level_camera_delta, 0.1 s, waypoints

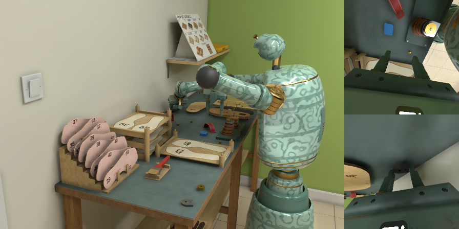R 26 622 2116, -20 78 59, -94 1 -33, 39. L 219 502 1653, 0 100 1, 92 0 -38, 56. Base. Camera 645, 1 30 95, 100 -2 0

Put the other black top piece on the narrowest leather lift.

R507471489500500500491 L500500500500500501500 B500501500
